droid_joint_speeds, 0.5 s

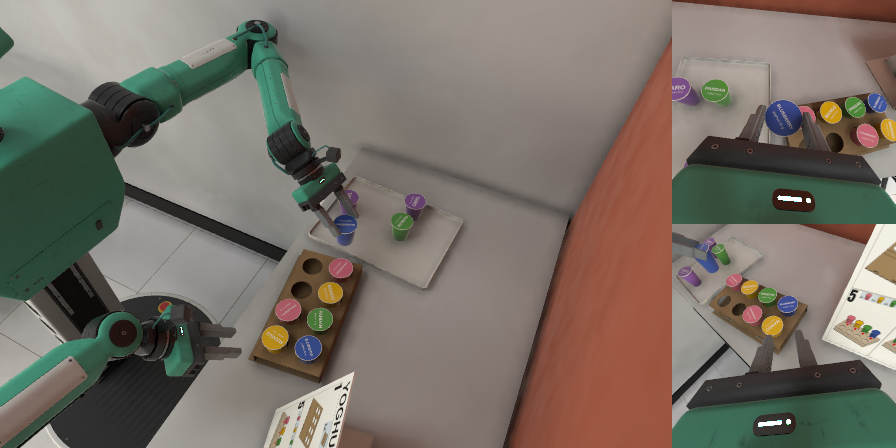R joints 98 33 -106 126 -136 42 62, 517 41 155, 44 63 -64, 82 -58 0, 32. L joints -2 86 -4 133 -131 54 50, 525 398 143, 72 -7 -69, -9 -100 0, 52. Torso joints 575. Base. Camera 912 -196 982, -37 53 -77, 83 56 -1

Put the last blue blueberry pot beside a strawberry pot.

[0.00, 0.00, 0.00, 0.00, 0.00, 0.00, 0.00, 0.71, 0.57, -0.50, -0.46, 0.09, 0.11, 0.25, -0.59, 0.56, 0.001, 0.000, 0.000, 0.000]
